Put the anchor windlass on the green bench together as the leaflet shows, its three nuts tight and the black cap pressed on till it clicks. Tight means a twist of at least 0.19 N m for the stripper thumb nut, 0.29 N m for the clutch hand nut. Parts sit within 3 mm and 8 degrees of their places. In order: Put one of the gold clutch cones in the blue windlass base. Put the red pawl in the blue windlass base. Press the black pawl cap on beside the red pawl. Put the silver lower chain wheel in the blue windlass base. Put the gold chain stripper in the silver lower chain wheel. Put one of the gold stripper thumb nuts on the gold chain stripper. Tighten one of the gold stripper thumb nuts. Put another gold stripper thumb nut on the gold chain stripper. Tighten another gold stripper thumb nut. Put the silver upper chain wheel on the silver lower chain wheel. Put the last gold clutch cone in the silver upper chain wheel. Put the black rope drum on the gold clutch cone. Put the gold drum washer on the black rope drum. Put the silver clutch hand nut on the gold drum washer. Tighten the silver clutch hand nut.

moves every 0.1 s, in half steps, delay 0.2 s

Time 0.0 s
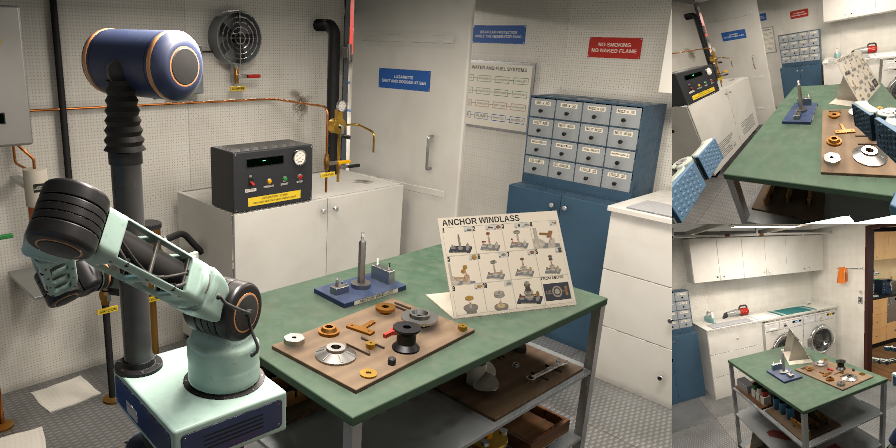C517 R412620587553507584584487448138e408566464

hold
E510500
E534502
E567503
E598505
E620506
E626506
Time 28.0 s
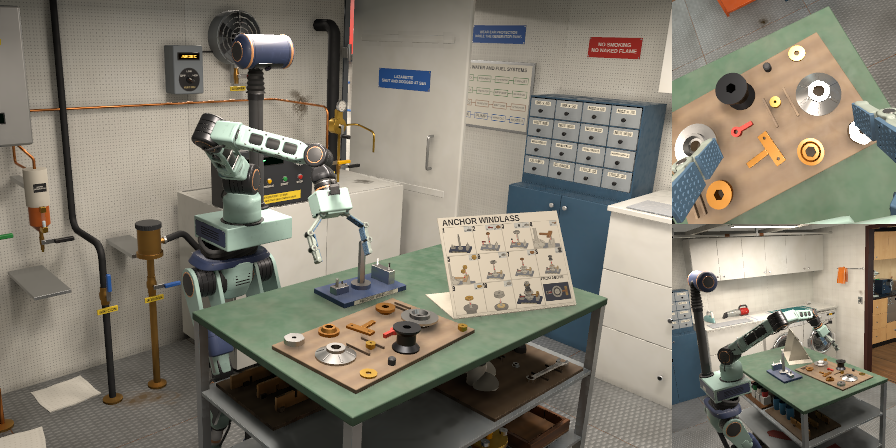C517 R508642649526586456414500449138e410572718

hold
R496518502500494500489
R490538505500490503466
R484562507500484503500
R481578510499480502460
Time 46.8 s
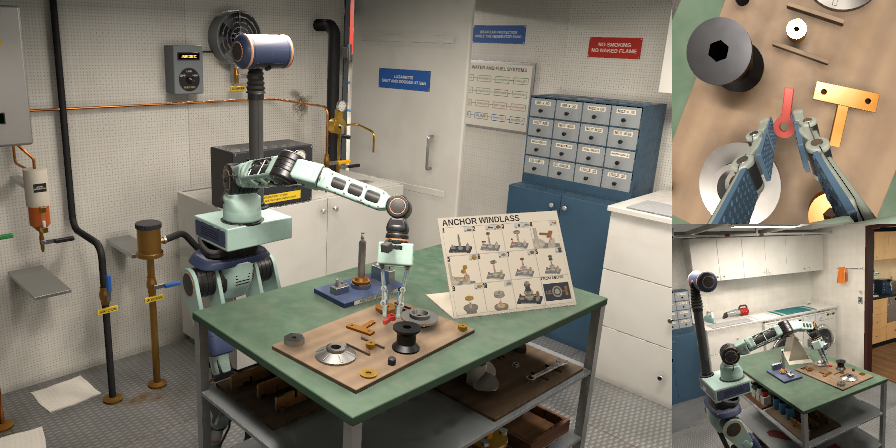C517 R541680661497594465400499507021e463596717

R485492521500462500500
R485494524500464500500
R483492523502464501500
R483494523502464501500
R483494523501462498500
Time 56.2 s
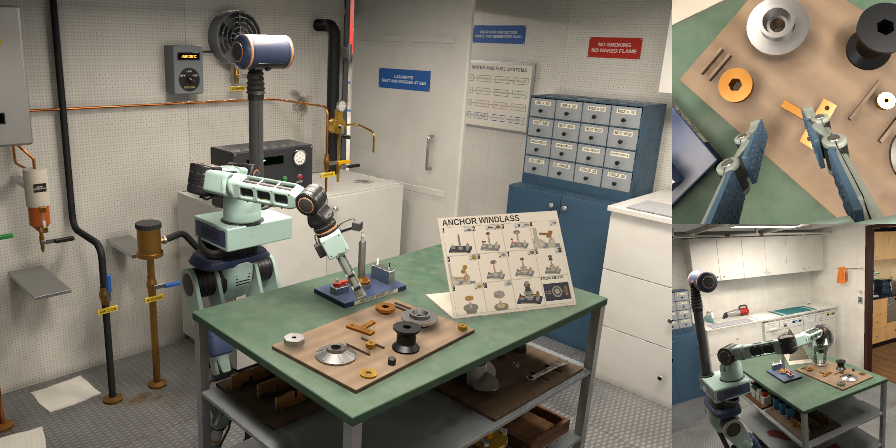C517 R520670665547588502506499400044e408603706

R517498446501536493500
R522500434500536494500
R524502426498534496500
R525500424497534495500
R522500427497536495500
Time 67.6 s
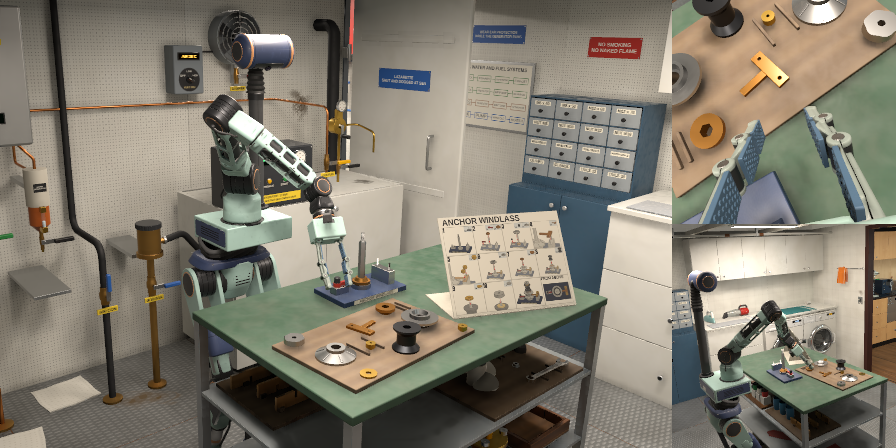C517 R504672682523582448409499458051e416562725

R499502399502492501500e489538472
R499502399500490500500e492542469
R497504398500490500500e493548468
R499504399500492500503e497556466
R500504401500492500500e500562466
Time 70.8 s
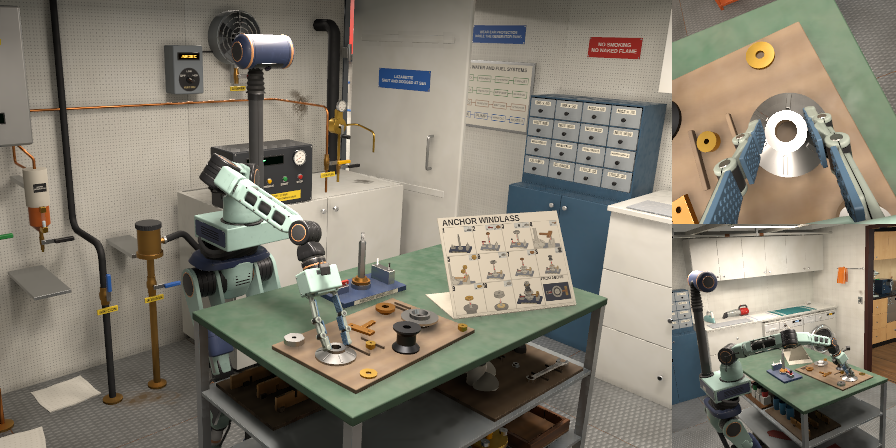C517 R504685621530585456419498441047e418599706

hold
R500478503
R501458508
R510436532498498499500
R517428564498496499500
R523432588
R522442595501496498500
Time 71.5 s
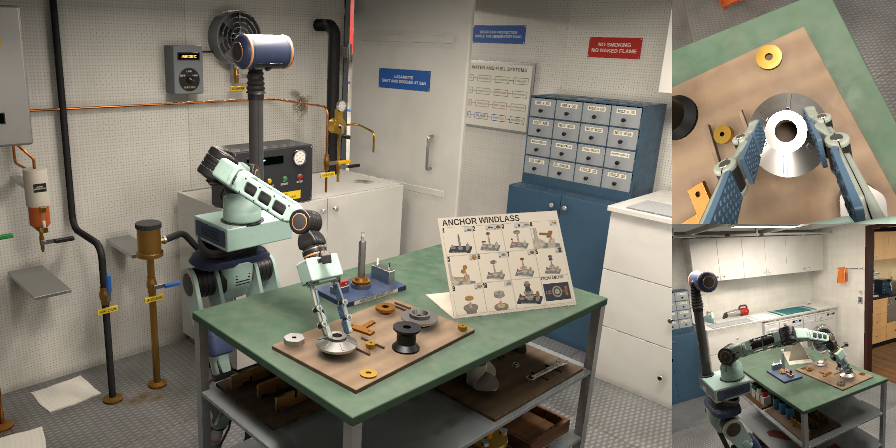C517 R506673631531585457420498440047e416590709

R524448599501494498500e484440531
R522448598501494498500
R524446599500494500500
R524446599500496500500
R524450599500496500500
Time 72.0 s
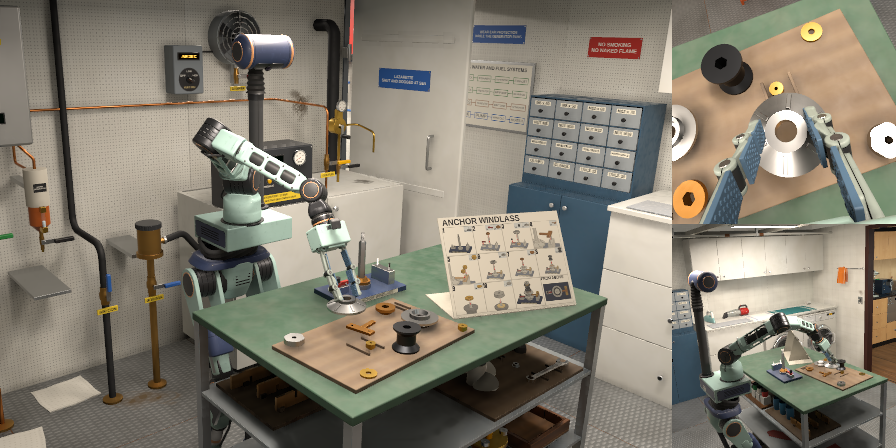C517 R511662655533585458422499437047e412572718

R524448599500494500500
R522448598500494500500
R524448599501494498500e499456541
R522448600e502460541
R522450598500496500500e506458545
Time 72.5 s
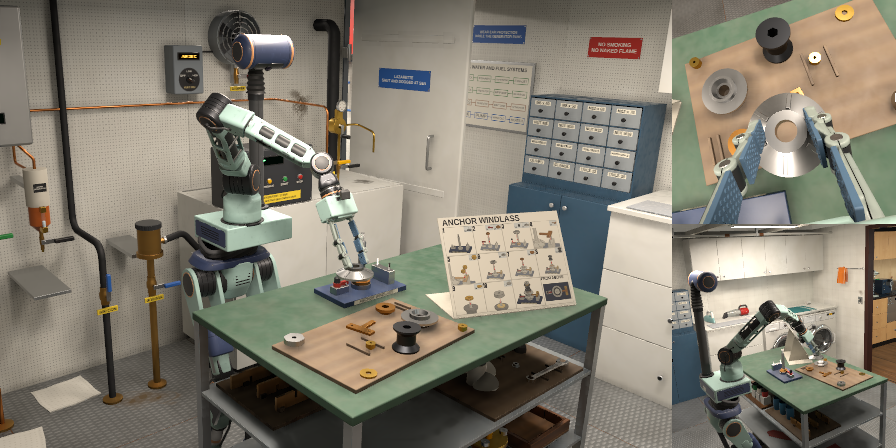C517 R517648684535585460425499434047e413557731

R524450599500494500500e508458549
R523448596500494500500e508462549
R522448598500494500500e507466548
R520456591e508472543
R515476565498498499500
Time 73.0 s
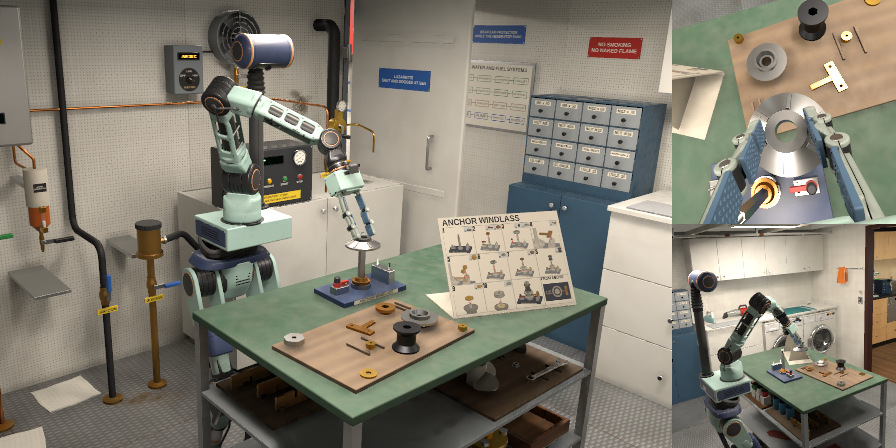C517 R522635711535585462428499430047e414546744

R509496539498498499500
R504502517
hold
hold
hold
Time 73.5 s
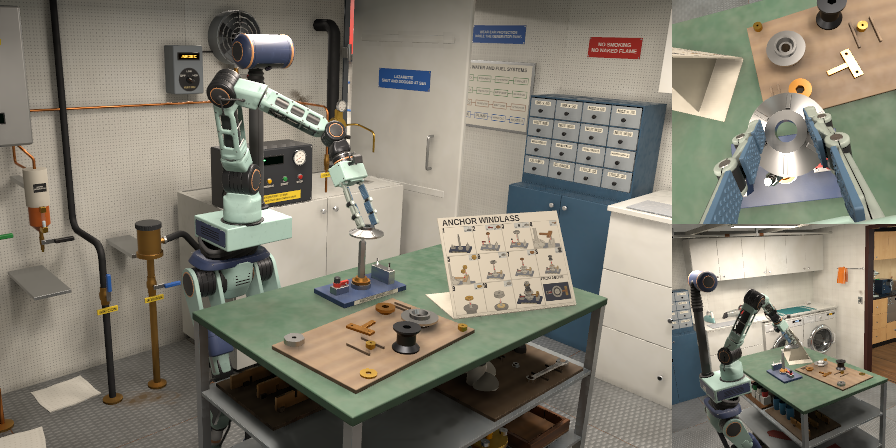C517 R524635718536585461429498430047e416543748

R497496519
R496498539
R495498556
R494498560
R493504557500498500500
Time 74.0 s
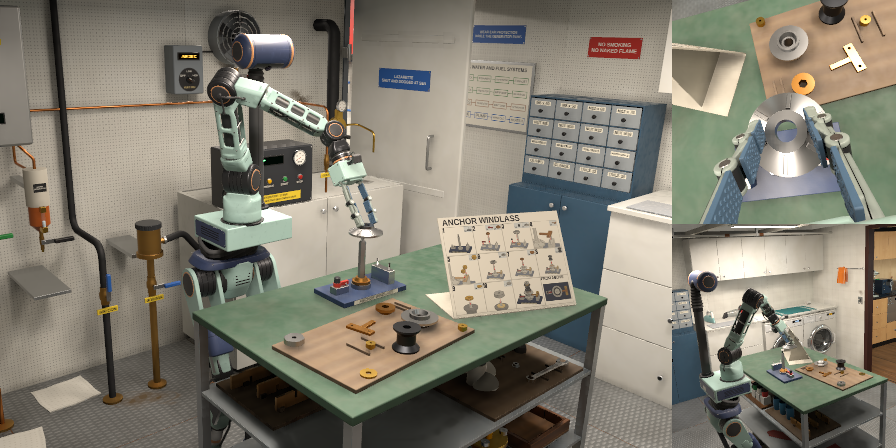C517 R523635726536585461429499430047e416541752

R494512547
R497524529
R500536513
R499540502
R499536502
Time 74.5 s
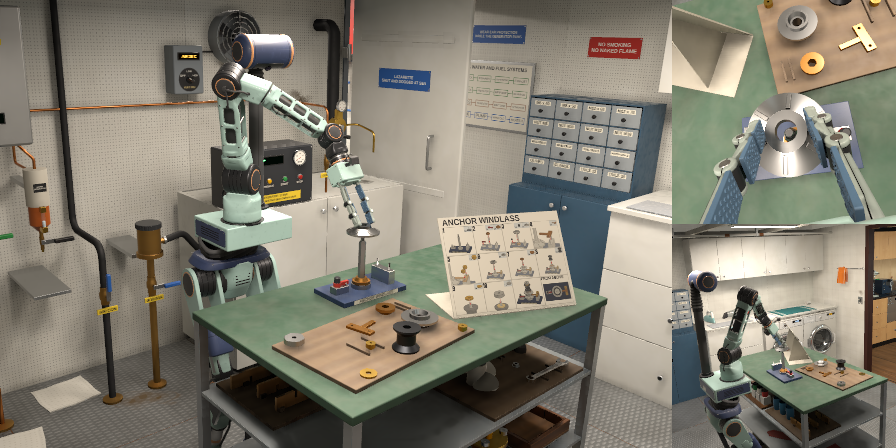C517 R522643735537585461429498429047e420538758

R497536503
R500540503e529506488
R499552502e535516474
R500564503e541522461
R499568504e541530451
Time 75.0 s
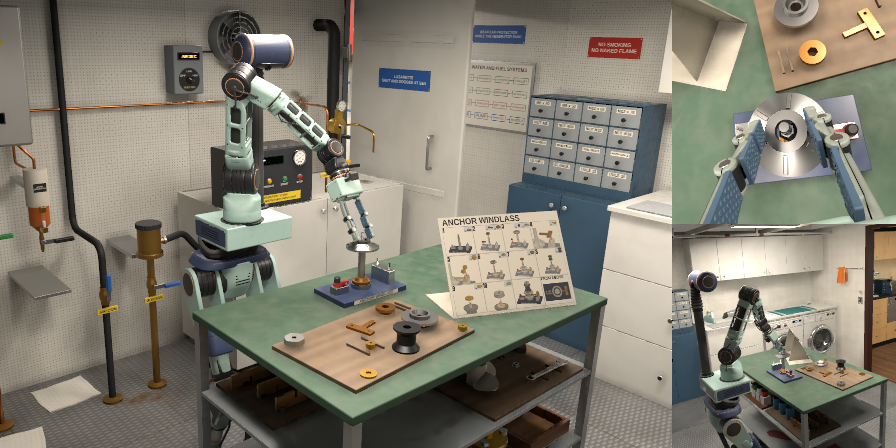C517 R522654734537584461429498430047e428539756

R500566503e541536446
R500564503e538542446
R500560503e536542449
R500542503e524532465
R500524503e514522478
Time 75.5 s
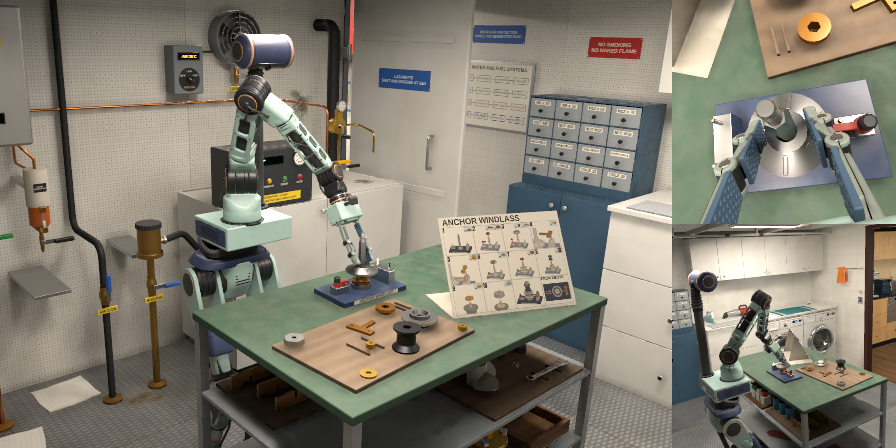C517 R522674734536584461429498429047e440549741

R500514503e509514487
R500508503e504508493
R500504503e501506496
Re500506497
hold
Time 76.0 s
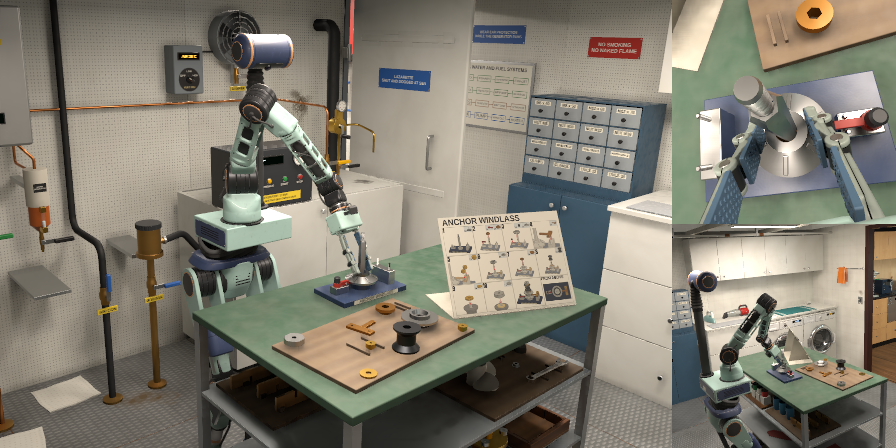C517 R522677734536584460429497430047e442553738

hold
R500508503503500500514
hold
hold
hold
hold
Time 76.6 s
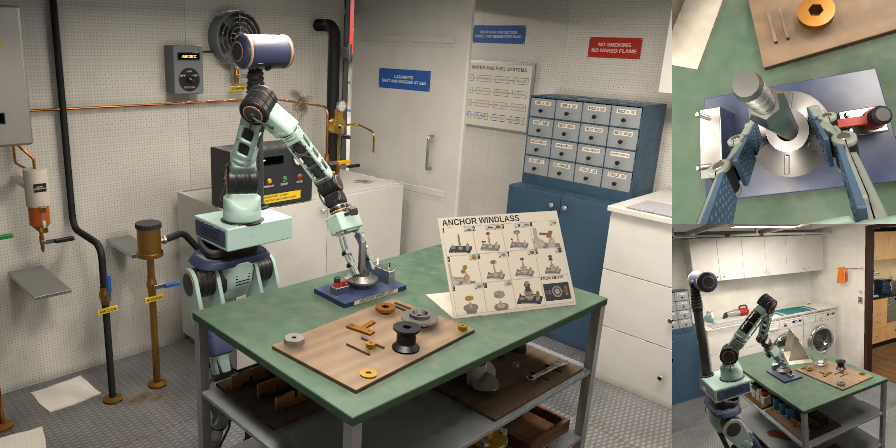C517 R522678735536585461429498429061e442554737

hold
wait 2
R501480498
R506460492500502500504
R519454472502514501500
R536456452506528502506
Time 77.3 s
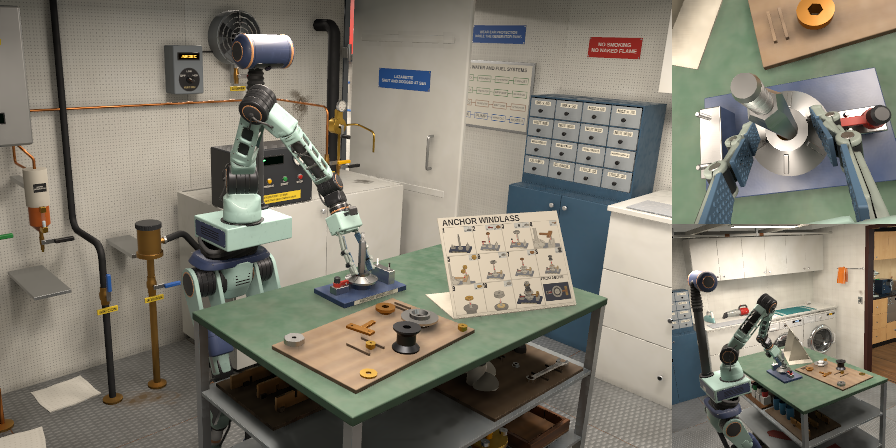C517 R522674734536585461429498430064e440551740

R544462443509536505500
R543464440509536505504
R540468437507536504500e530530473
R536472433507536504504e533536470
R530478431507536504500e532536475
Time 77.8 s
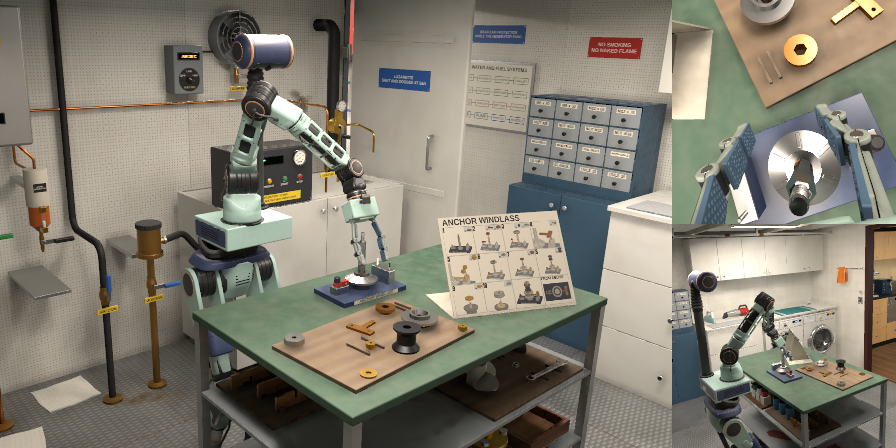C517 R533664721522588458412499452074e446554739

R522482427507536501504e532534478
R513488419507536501500e528536476
R505496417507536501504e525538474
R498504416507536501500e522542474
R492512420506536500503
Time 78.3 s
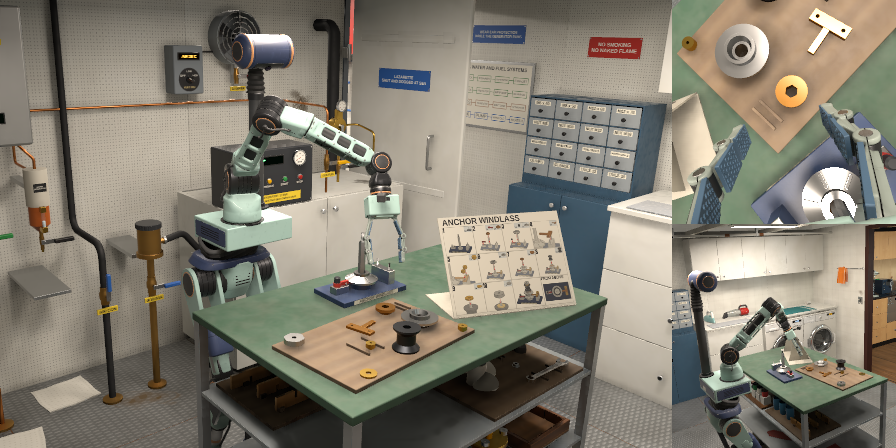C517 R539659701505592461401499485084e454564731

R484520426507536498500
R479524432507534498500
R471532436505534497500
R467540440507536495503
R464544443507536495500
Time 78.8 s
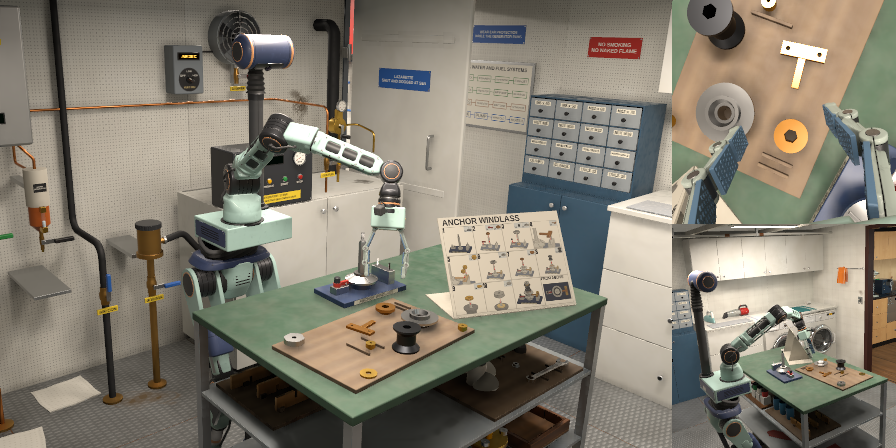C517 R536664680493595469402499519089e458576724

R459548444507536495500
R457550448508534496500
R458550451507532498500
R473548467504522498500
R487540484501512498500
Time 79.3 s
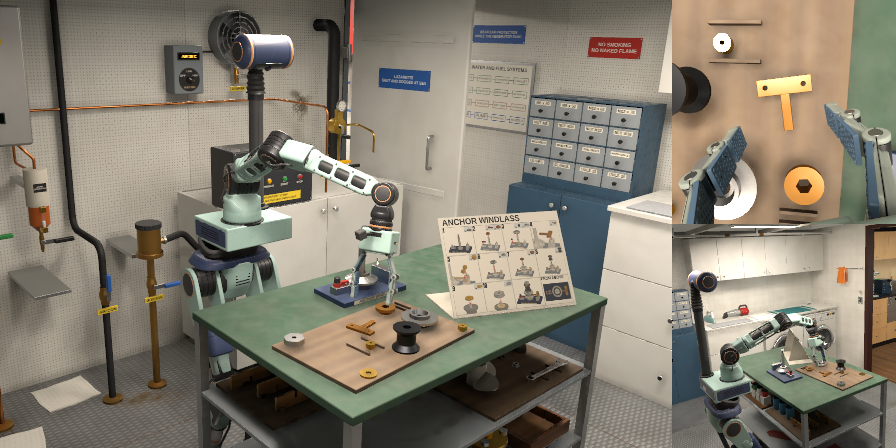C517 R525677665488597480414500551092e458588718

R495524493
hold
hold
hold
R496510492
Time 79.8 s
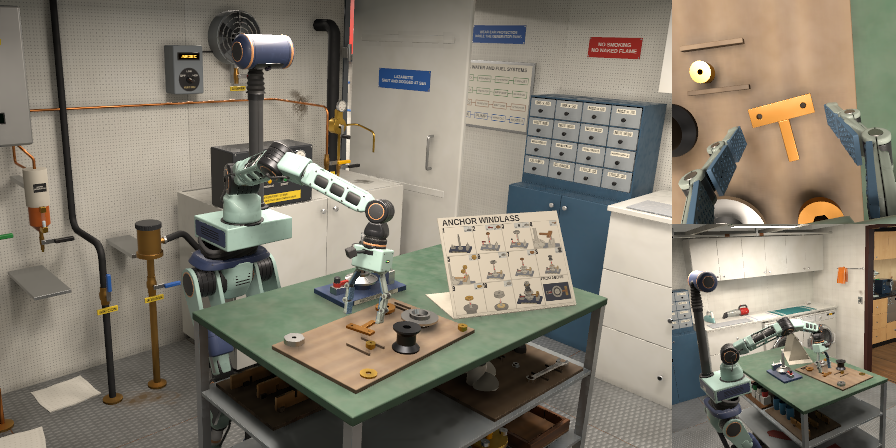C517 R523684661487598482419500558092e458592716

R491522482501498498500
R493530486
R497528495
R500518500
R500508500
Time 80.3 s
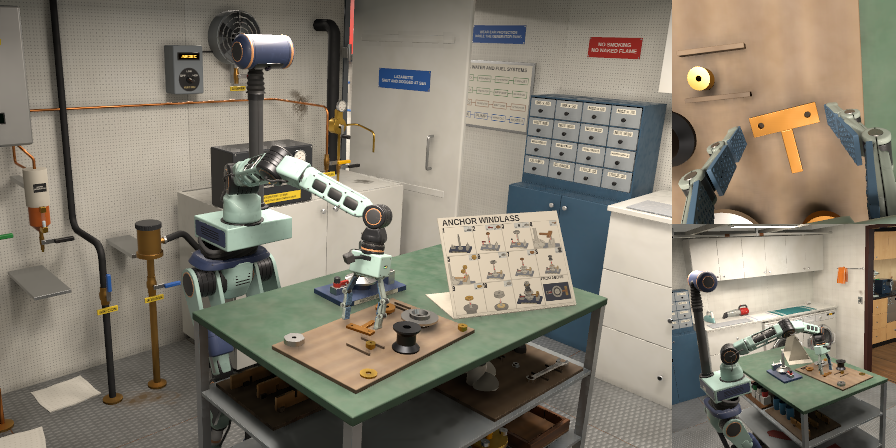C517 R522688659488598483418500557092e458595715

R500504500
hold
R500500500500500500460
R500500500500500500460
R500500500500500500460
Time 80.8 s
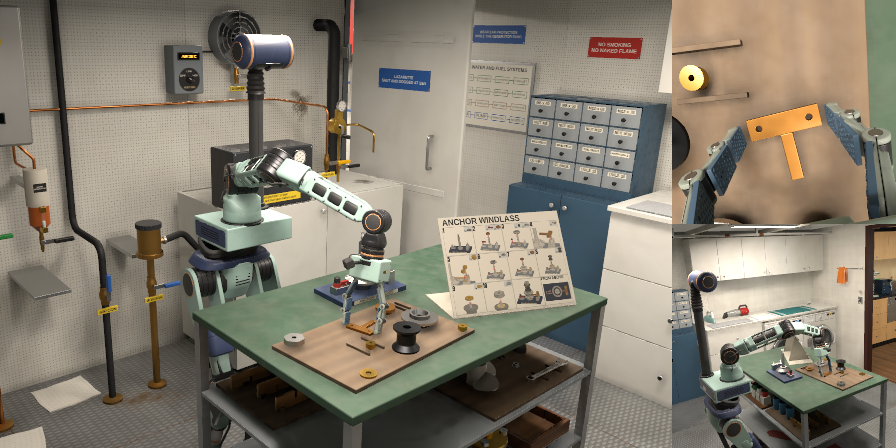C517 R522690659488598483418500557092e458596715

R500500500500500500460
R500500500500500500490
R500500500500500500490
R500500500500500500490
hold
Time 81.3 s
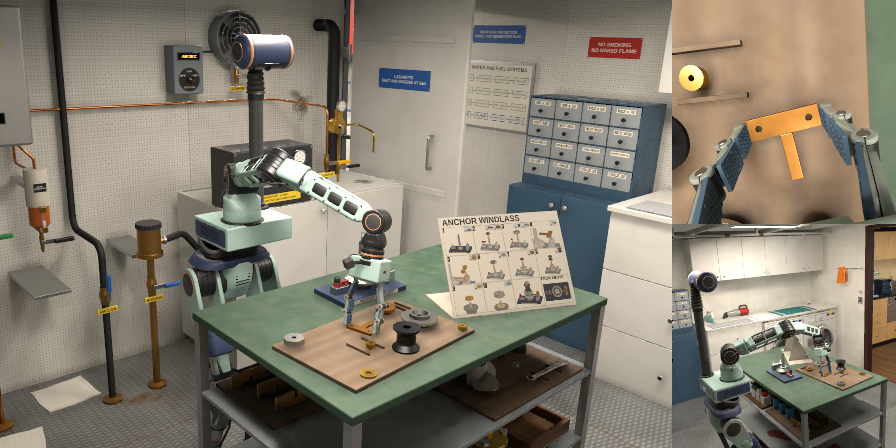C517 R522690659487598483418500557079e458596715

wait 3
R502480501
R503460503500498500500
R507454514500488500500
R515464526500476500500
R521474534499468502500
R521482537502464501500
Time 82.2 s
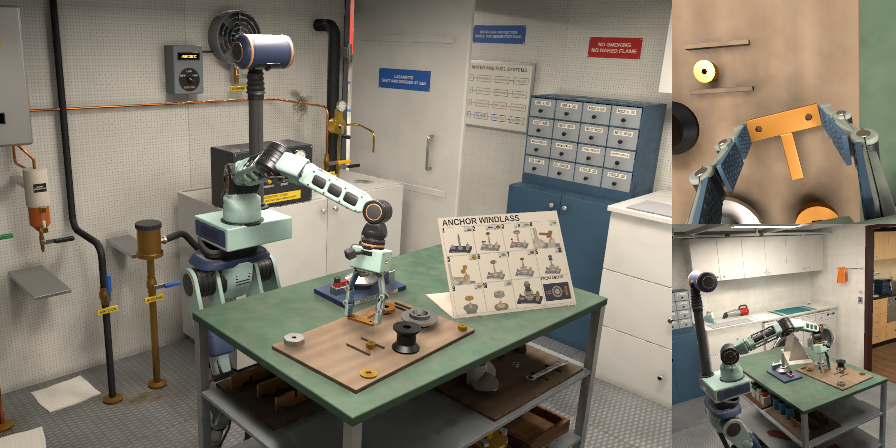C517 R524682663490598481411500546079e456590716

R523484538502464501500
R523484538500464500500
R524486539500464500500
R524486539501462498500e487488500
R522486539503462500500
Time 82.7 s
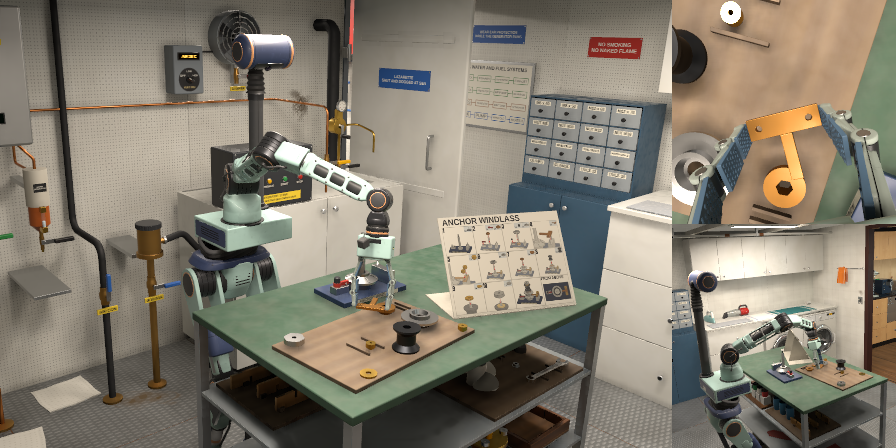C517 R529678672495598479401499517079e454583718

R520484538502464501500
R524484539500464500500
R526486540500464500500
R522486539500464500500
R520486538501462498500
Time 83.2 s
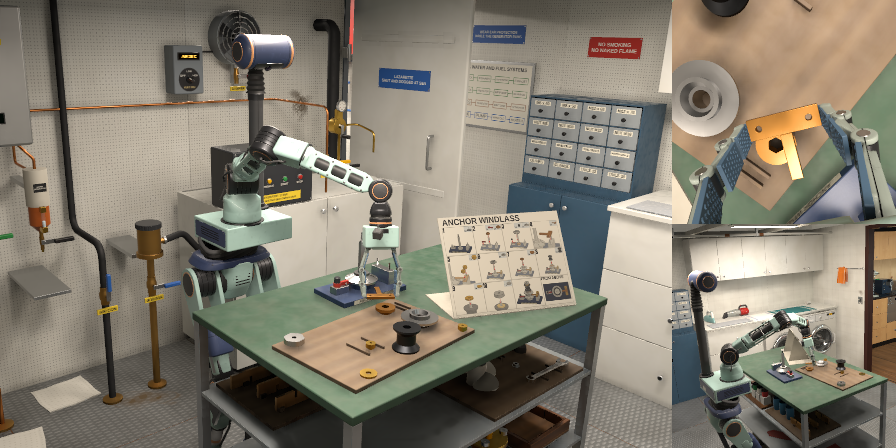C517 R536674685503598479403498477079e452580719

R521486537503462500500
R520488535502464501500
R521490537500464500500
R518488534500464500500
R516488534500464500500
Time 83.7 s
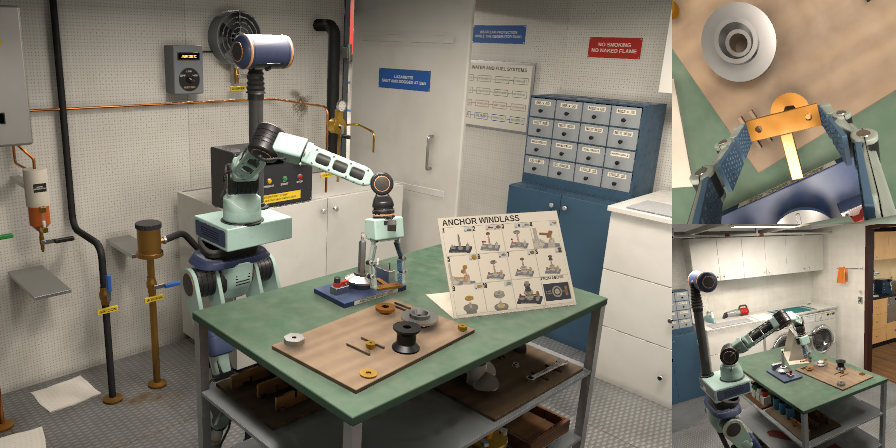C517 R541671694510598482415499447079e450578719

R517490533500464500500
R517490533500462500500
R517492533503462500500e495512490
R517490536503464500500e498510493
R519490540500466500500e503506497
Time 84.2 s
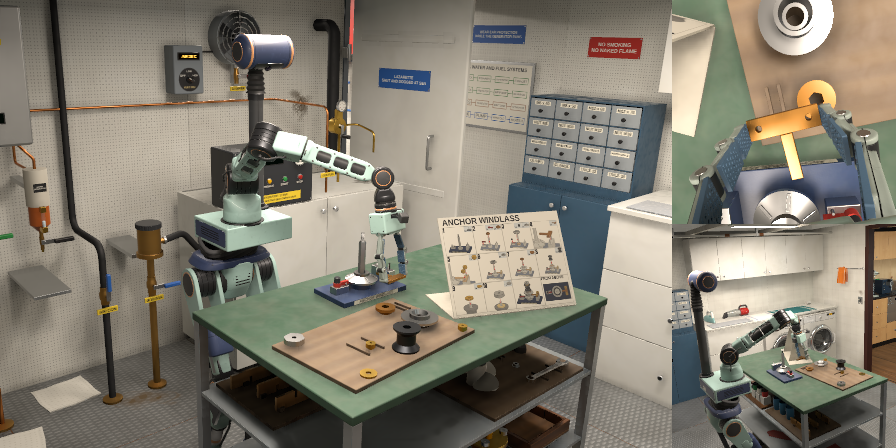C517 R546669704516598488442499419079e449579718

R521490552500466500500
R522490561500464500500
R520490559500462500500
R514494551500464500500
R510498547500464500500
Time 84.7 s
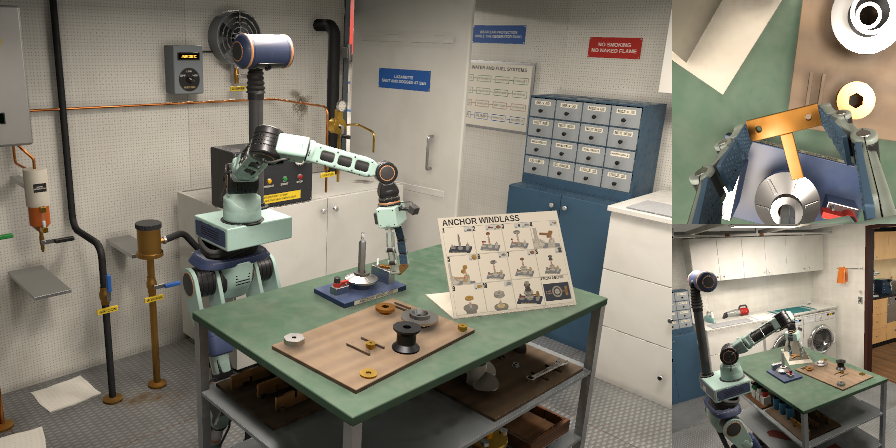C517 R551666719519598494473499404079e451580719

R505498544500462500500
R501498545502462501500
R496498541502464501500
R491500542501464498500
R485498540501464498500
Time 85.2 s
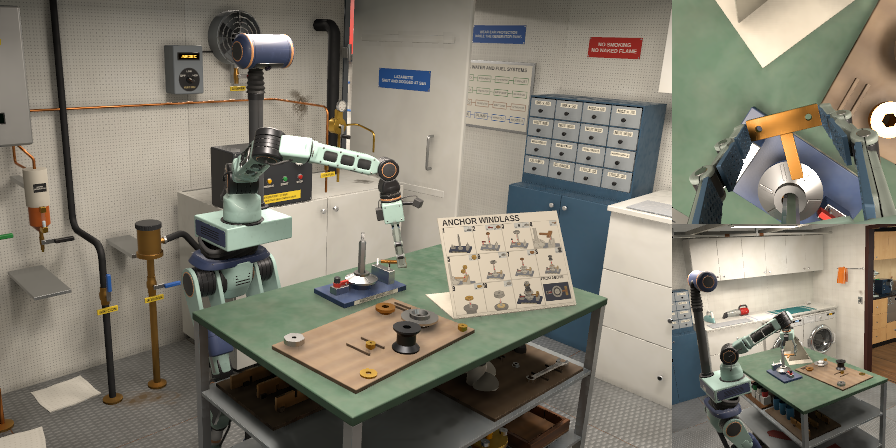C517 R552666730519598500506499400079e452581718

R480498538502464501500e488514490
R478498539502462501500
R475500536502462501500
R472498536500464500500
R470500535500464500500
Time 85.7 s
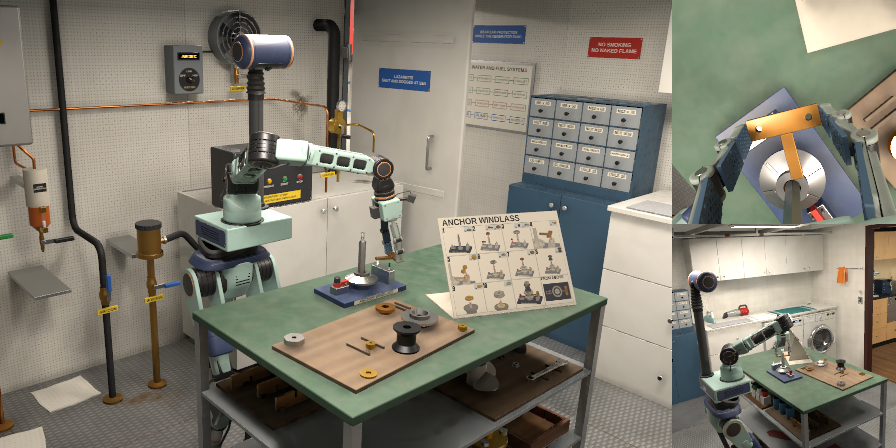C517 R546666741518598508540500409079e448584715

R470502532502466501500
R478510526502474501500
R487518515500484500500
R494514508
R499506502500498503500
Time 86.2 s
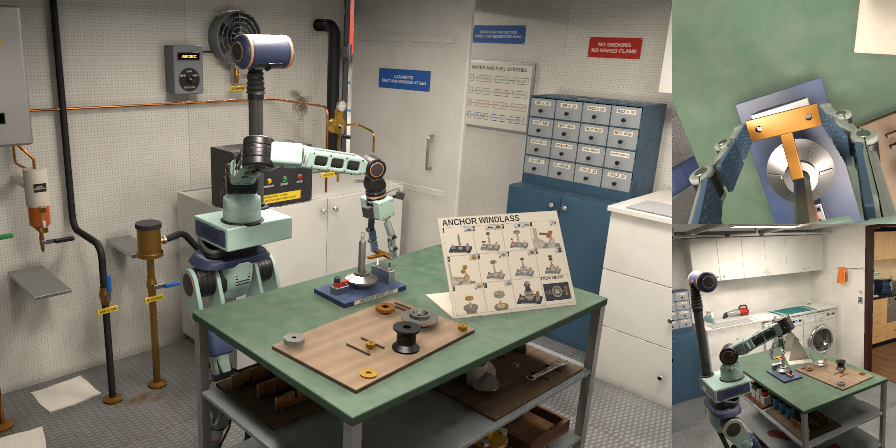C517 R539669748515598513564500423079e445586713

R500500500
R500498500500500500500
hold
R500498500
R502504501498498499500
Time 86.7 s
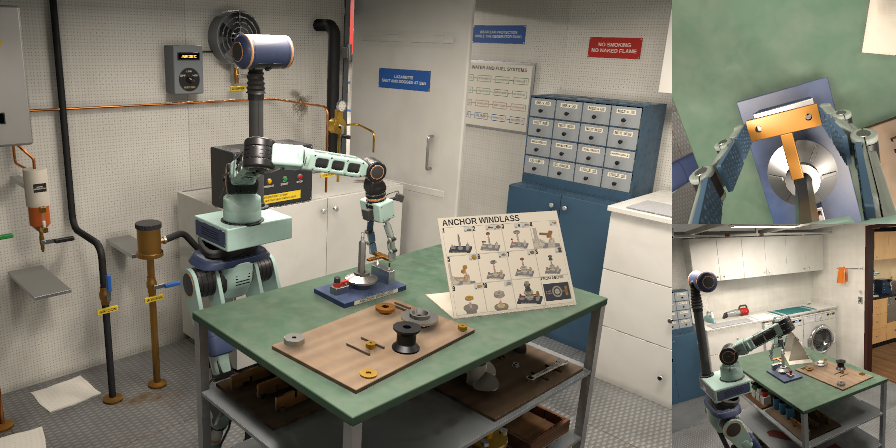C517 R539669748514598513564501423079e445586713

R500508503498496499500
R500508503498496499500
R500508500
R500508500
R500508500
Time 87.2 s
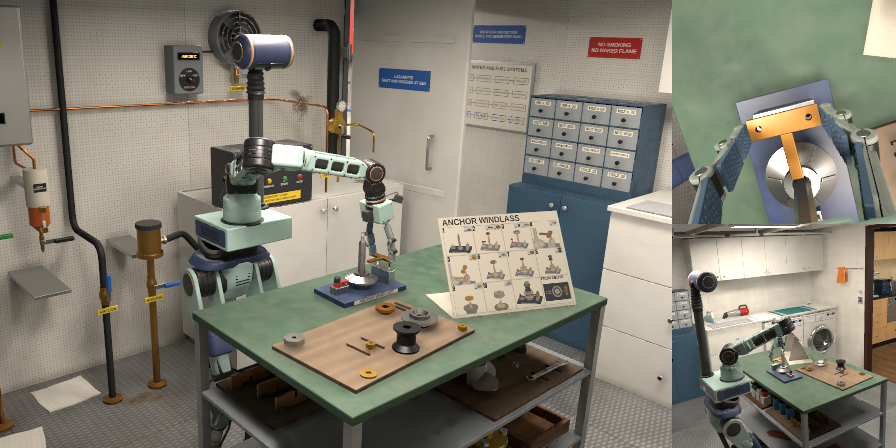C517 R539671749515598512566500425079e445587713

R500506500
R500506500
R500504500
hold
hold
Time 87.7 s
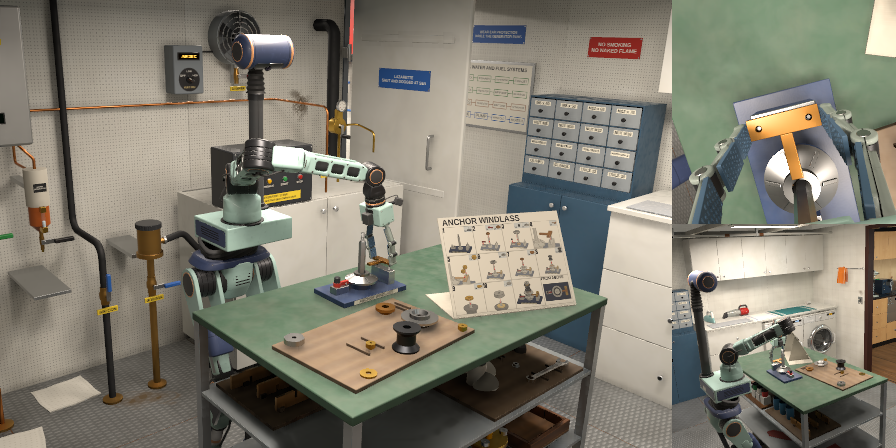C517 R539673749515598512566499425079e446588713

R497508500
R497516500
R500518500
R500514500
R500512500e501512496
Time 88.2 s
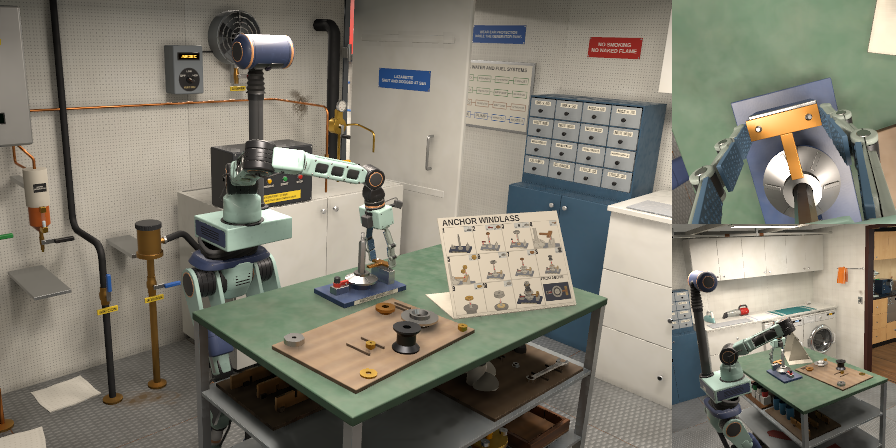C517 R539677749515598512566500425079e446589713

R500510500
hold
hold
R500506500498500499514
hold
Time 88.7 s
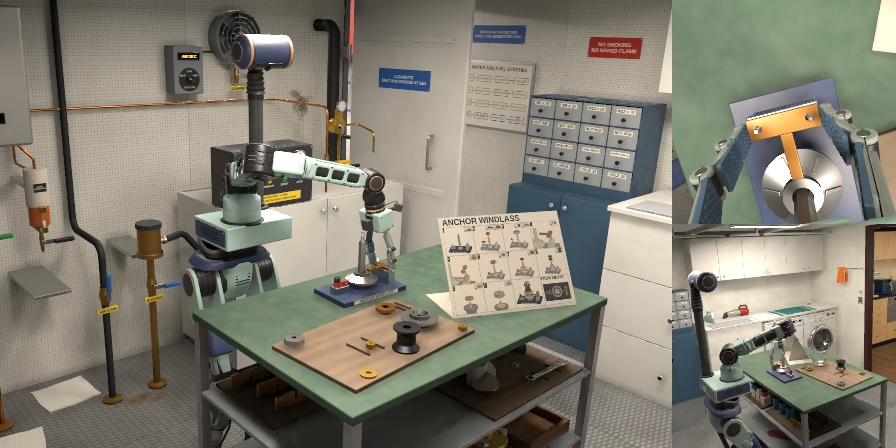C517 R539678749515598513566500425080e446591712

hold
hold
hold
hold
R497480500
R495458496
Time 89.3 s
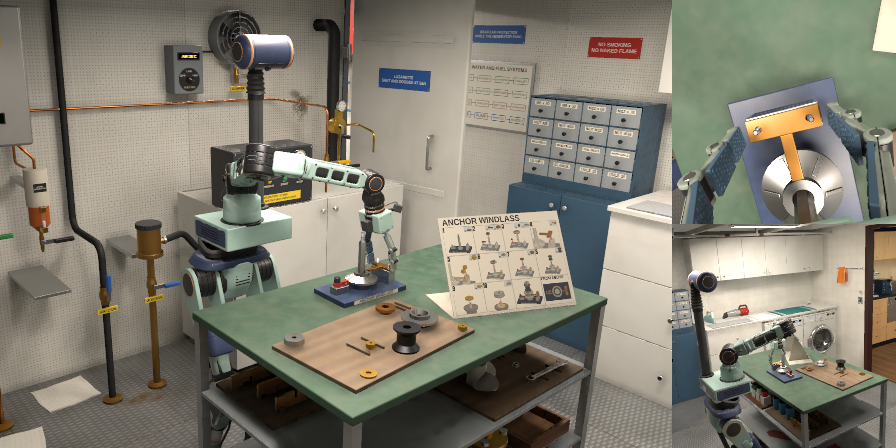C517 R539678749515598512566499425094e446591712

R495444485500502500500
R496442471500506500495
R510462448502516501500
R522488427503528500489
R531506414501534498500e507514495
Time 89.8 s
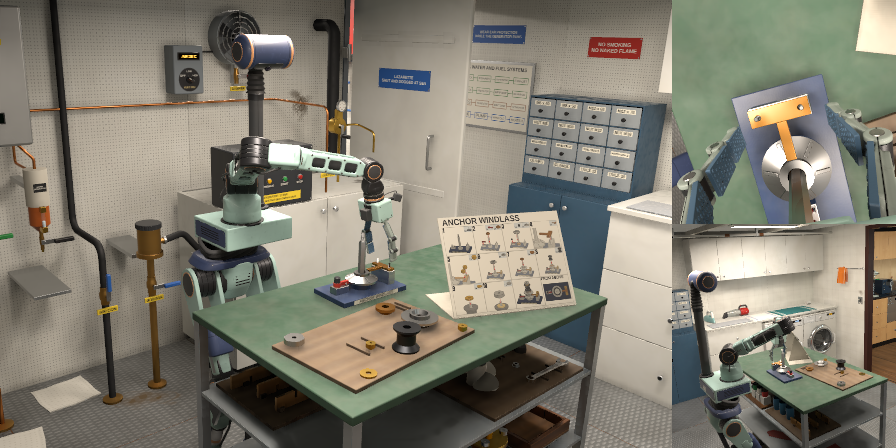C517 R539666744516598512563499422094e442585713

R532510407501536498484e512518495
R529510404500536497500e514516496
R525512403498536499482e513514498
R519510401498536499500e513514498
R511510404500536497494
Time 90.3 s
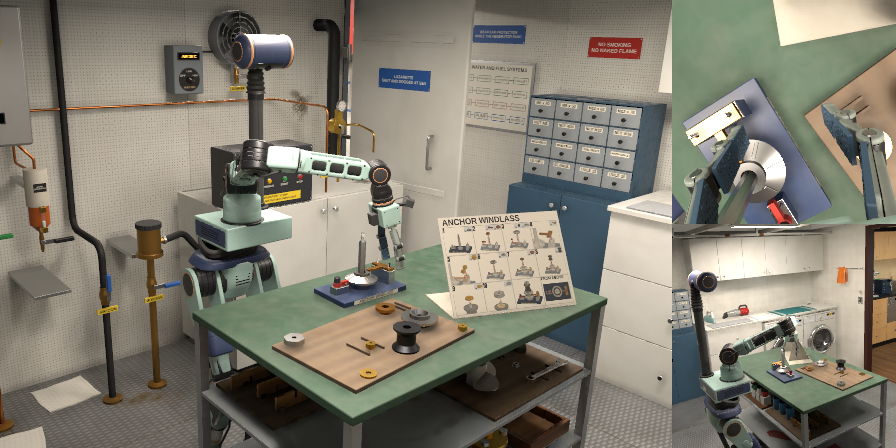C517 R548668716520598507531500405073e446590712

R504510403498536496500
R499512405497536497494
R497510405497536497500
R492510404497536497494
R484512405498536499500
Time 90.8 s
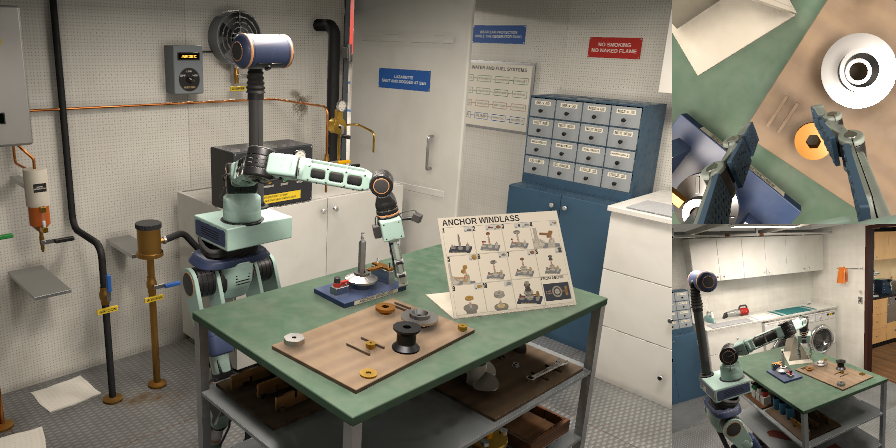C517 R550670693523597500501500400061e448594711

R481512405498536499496
R475510406497536497500
R473508411497534497500
R464510409498536499500
R459512410498536499497
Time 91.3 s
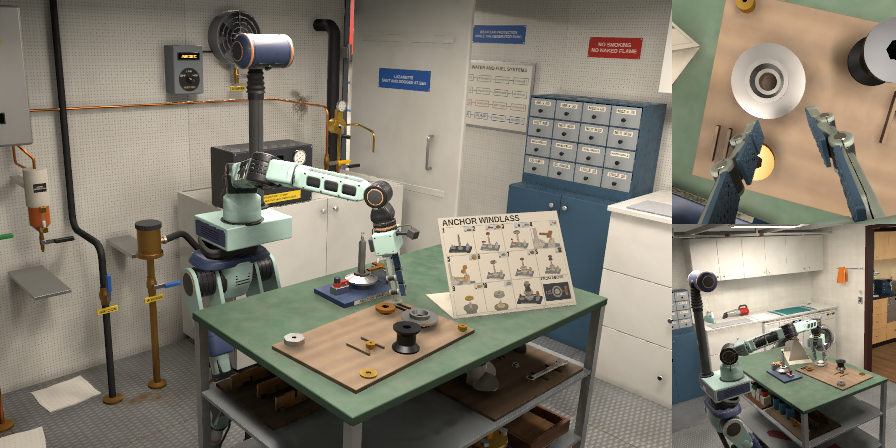C517 R545673666523597491467499406052e450598710

R450512410497536497500
R445510414496536499500
R445508419496534499500
R452512427498532499500
R469522450498522499500
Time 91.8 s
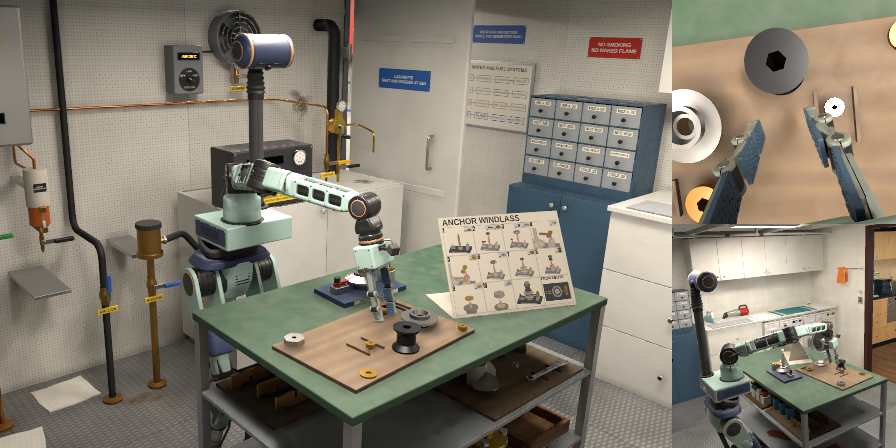C517 R533675642520596482437499422049e450604709

R484528473497512500500
R494520492
R500506497
R500500500
hold
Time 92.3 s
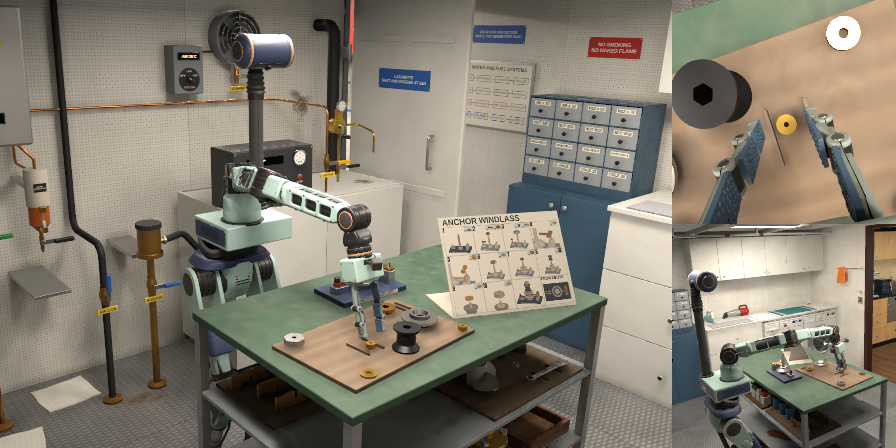C517 R527681632518596479427499432049e452608709

hold
R500514500502500501485
R502526501503498500500
R502532501
R500524500500500500500
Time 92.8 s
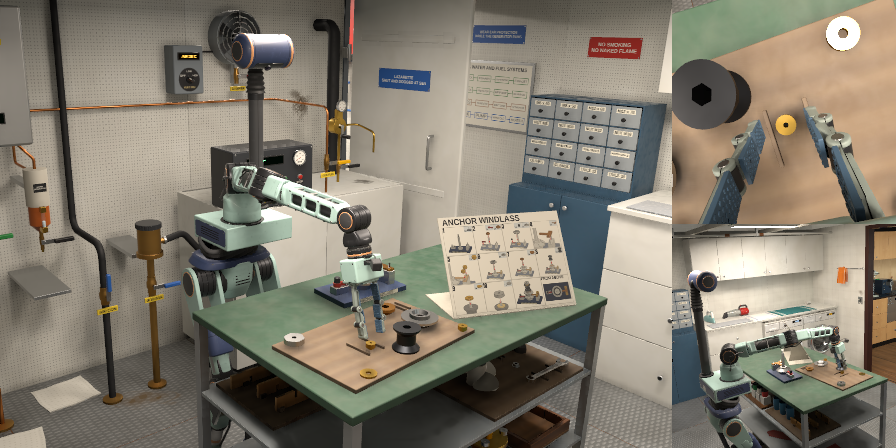C517 R527682632517596479427499432046e453610709

R500516500
R502508501
hold
hold
hold
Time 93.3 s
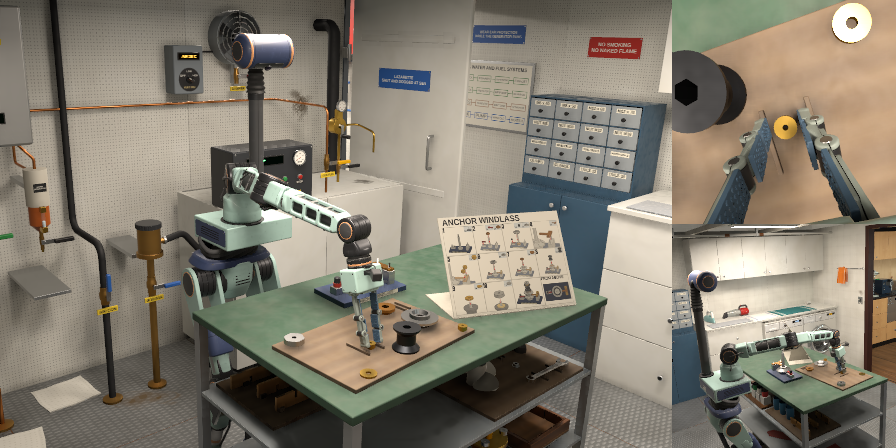C517 R527687632518596480427499431034e453612709

R500500500500500500466
hold
hold
hold
hold
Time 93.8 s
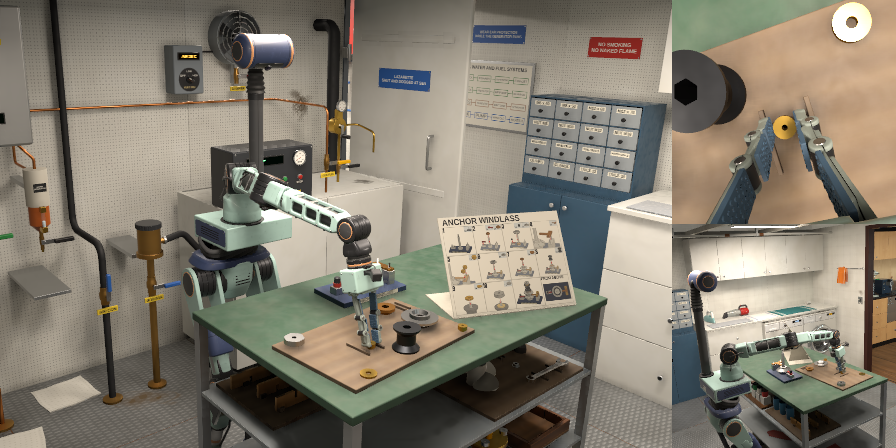C517 R527687632518596480427499431024e453612709

hold
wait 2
R500480500
R502462507
R507452535500498500500
R510454566500496500500
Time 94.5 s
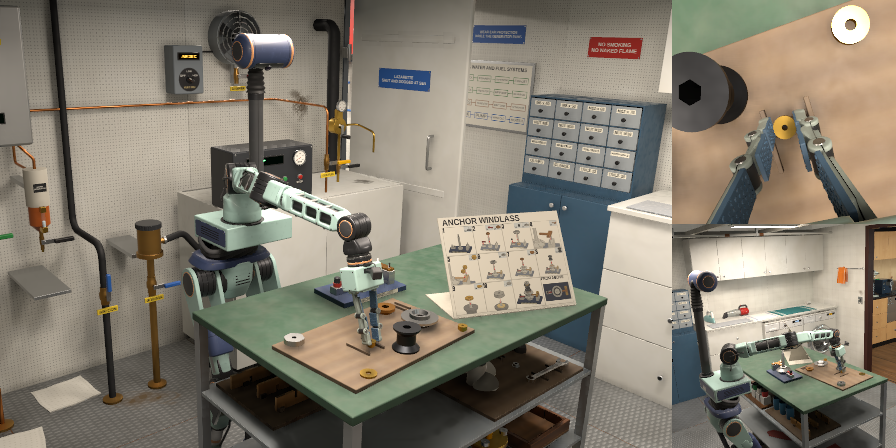C517 R528682634518596480427499431024e452609709

R510460587500496500500
R512470597503496500500
R514474601503494500500e462452507
R516474605503494500500
R514474604503494500500
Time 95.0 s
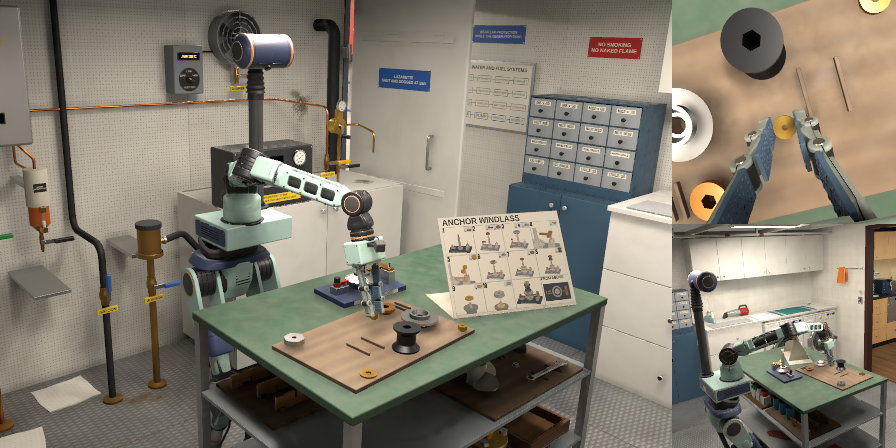C517 R530673659519596480430498428024e438592709

R514474601
R515476602503496500500
R514476604502494501500
R513478603502494501500
R514480604503494500500
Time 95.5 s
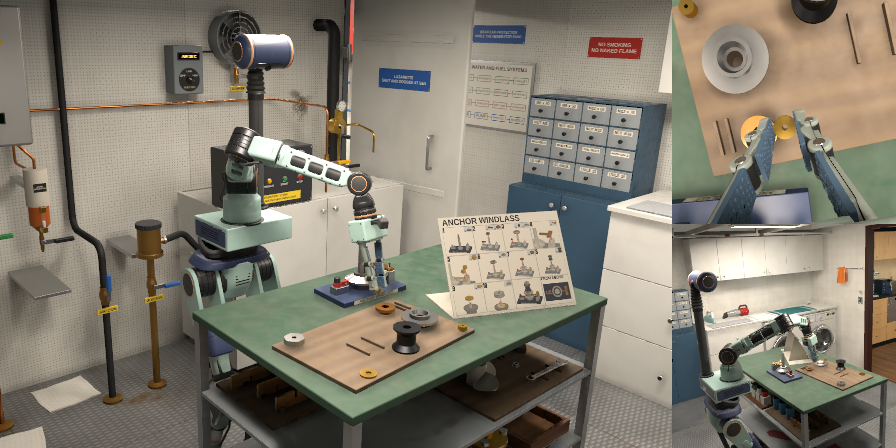C517 R533667688519596481434498425024e435578715

R514484604503494500500
R514486607e510470522
R514492607502496501500e516474521
R514496607502494501500e522474524
R514498604502494501500e525478524
